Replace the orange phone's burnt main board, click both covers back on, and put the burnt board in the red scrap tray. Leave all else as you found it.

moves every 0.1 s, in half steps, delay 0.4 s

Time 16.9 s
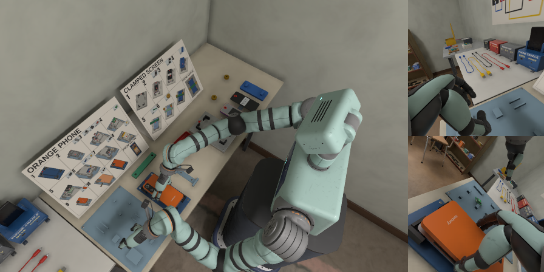C559 R478763343500600500443500418067t513500605i517580605m503581605e553719401 L452743296452582532557500582017t514481590i514440592m505463563e537755275

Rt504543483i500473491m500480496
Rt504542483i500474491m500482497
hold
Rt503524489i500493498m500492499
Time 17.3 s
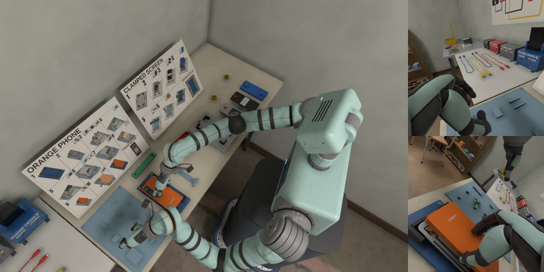C559 R479761344499600500443499418038t513514605i517562606m503567604e553718402 L452742297452582532557501582017t514481590i514440592m505463563e537755275

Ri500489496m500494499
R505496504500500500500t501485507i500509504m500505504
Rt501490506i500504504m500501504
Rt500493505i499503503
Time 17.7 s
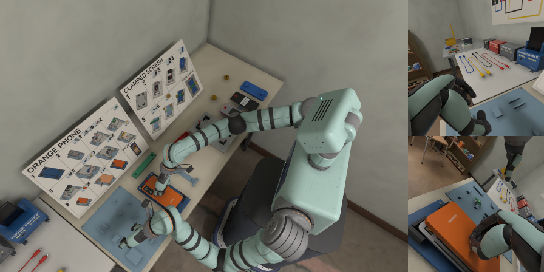C559 R478762343500600500443500418000t512541598i517545601m503549601e552718401 L451743296453582532557500582017t514481590i514440592m505463563e537755275

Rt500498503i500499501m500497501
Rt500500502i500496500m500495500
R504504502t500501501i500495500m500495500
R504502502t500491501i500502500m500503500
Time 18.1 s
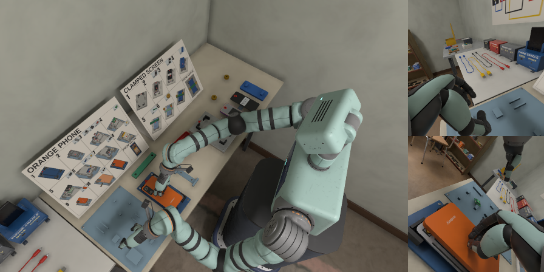C559 R478762343500600500443500418001t513536603i518549605m503550605e552718401 L452743296452582532557500582017t514481590i514440592m505463563e537755275

R502494503t500483500i500509500m500510500
R502486499502500499500t501474499i500515500m500515500
R499484491505500497500t500474498i500518500m500516500 L503496501
R497488488508500494500t500481500i500519500m500518500e484464470
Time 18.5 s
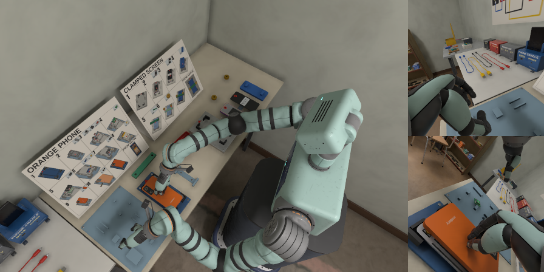C559 R478761343500600500443500418000t512537604i518546606m503546605e552718401 L452743296452582532557500582017t514481590i514440592m505463563e537755275

R500492493507500496500t500485501i500519500m500519500
R502494499t500486501i500518500m500519500
Rt500487500i500512500m500517500
Ri500509499
